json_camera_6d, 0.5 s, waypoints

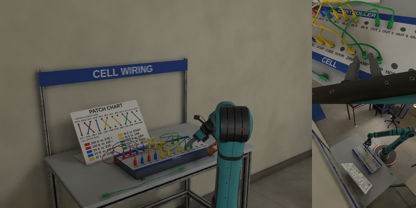R 185 220 1639, -62 63 47, 43 -22 88, 23. Camera 694, -2 -97 -24
{"arm": {"position": [0.185, 0.220, 1.639], "rotation": [-0.656, -0.744, 0.130, 0.428, -0.224, 0.876], "gripper": 0.023}}

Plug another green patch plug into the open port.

{"arm": {"position": [0.147, 0.150, 1.566], "rotation": [-0.823, -0.538, -0.185, -0.040, -0.270, 0.962], "gripper": 0.023}}
